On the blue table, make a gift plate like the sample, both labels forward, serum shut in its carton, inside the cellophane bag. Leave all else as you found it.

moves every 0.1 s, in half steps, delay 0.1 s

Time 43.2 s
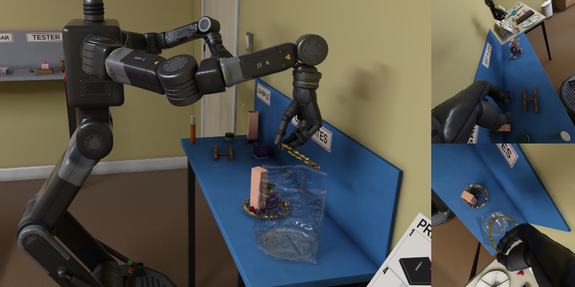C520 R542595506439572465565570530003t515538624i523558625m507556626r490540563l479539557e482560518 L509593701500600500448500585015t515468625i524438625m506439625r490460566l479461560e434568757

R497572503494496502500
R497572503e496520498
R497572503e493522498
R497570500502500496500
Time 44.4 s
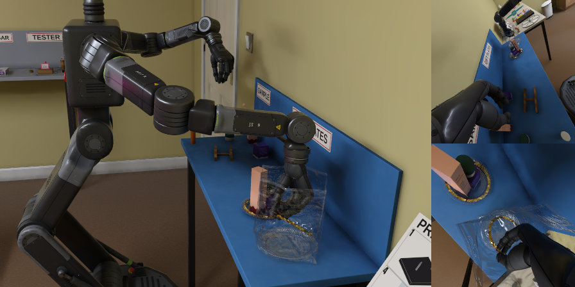C520 R542639507445575463568566531003t515538624i523558625m507556626r490540563l479539557e477575517 L509593701500600500448500585015t515468625i524438625m506439625r490460566l479461560e434568757

R486548496
R485540495
R486536496
R489532499
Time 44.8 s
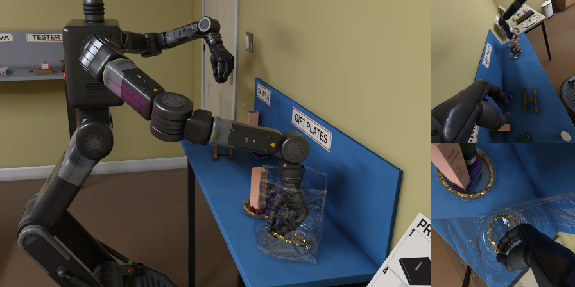C520 R540651506446576464569565532003t515538624i523558625m507556626r490540563l479539557e476579517 L509593701500600500448500585015t515468625i524438625m506439625r490460566l479461560e434568757

R492530499t500502500
R494518500t500501500i500499500m500499500
Rt500499500i500501500m500501500
Ri500502500m500502500
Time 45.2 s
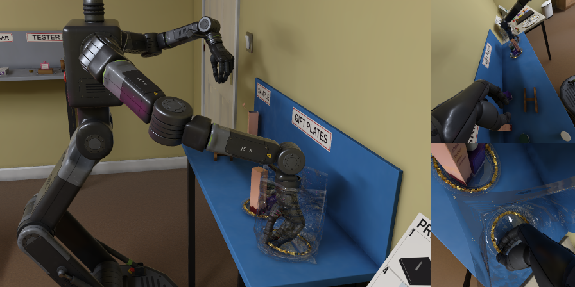C520 R538657505446576464569565532004t515538625i523557625m507556626r490540563l479539557e475582518 L509593701500600500448500585015t515468625i524438625m506439625r490460566l479461560e434568757

Rt500498500i500503500m500503500
Rt500497500i500503500m500503500
Rt500497500m500504500r500500501l500500501
Rt500497500r500500502
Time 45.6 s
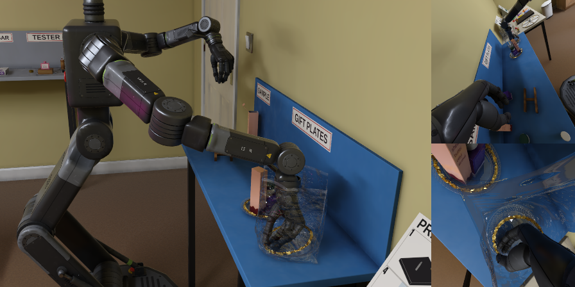C520 R538657505446576464570564532008t515536625i523560625m507559626r490540563l479539557e475582518 L509593701500600500448500585015t515468625i524438625m506439625r490460566l479461560e434568757

Rl500500502
Rr500500502
hold
Rl500500501
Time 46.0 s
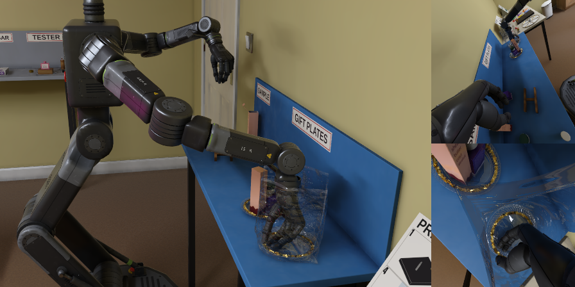C520 R538657505446576464570564532013t515533625i523561625m507561626r490540565l479539559e475582518 L509593701500600500448500585015t515468625i524438625m506439625r490460566l479461560e434568757

hold
hold
R503472503502500496500
R508446506502500493500e490472479
R511424506502500490500
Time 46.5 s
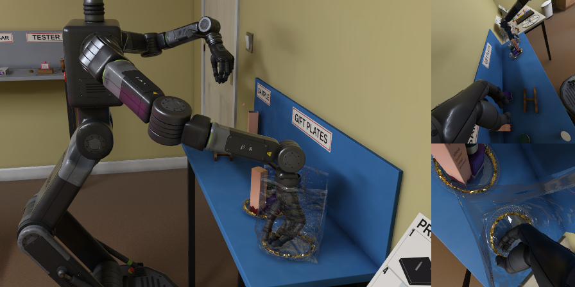C520 R539652506448578465571562532013t515533625i523561625m507561626r490540566l479539560e474580516 L509593701500600500448500585015t515468625i524438625m506439625r490460566l479461560e434568757

R513414510505500488500
R516402510508500485500
R519390510508500482500
R516388510507500483500
